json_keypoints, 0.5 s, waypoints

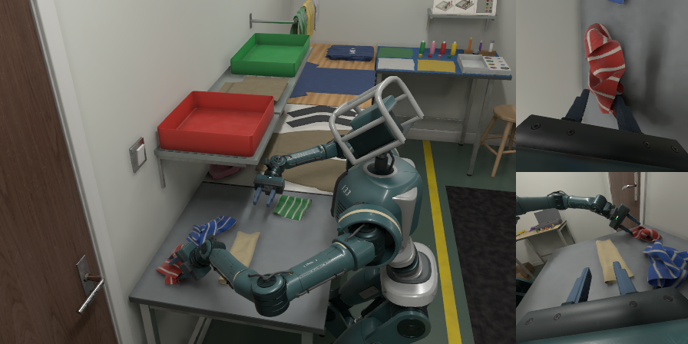R 430 -131 109, 8 97 -23, 100 -8 -1, 40. L 635 202 41, 71 -22 -67, -64 21 -74, 46. Base. Camera 76 1276 1095, 22 -83 -51, -97 -24 -3
{"right": {"points": [420.4, -247.7, 137.3, 400.1, -128.9, 109.3, 460.1, -134.0, 108.9]}, "left": {"points": [549.9, 228.2, 120.9, 614.1, 208.6, 16.2, 655.9, 195.0, 65.0]}, "base": [0.0, 0.0, 0.000]}

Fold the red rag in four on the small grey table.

{"right": {"points": [421.1, -247.3, 137.7, 400.1, -128.8, 109.0, 460.1, -133.5, 108.9]}, "left": {"points": [557.7, 226.8, 117.9, 621.1, 206.9, 12.8, 663.3, 193.4, 61.3]}, "base": [-0.4, 0.1, 0.000]}
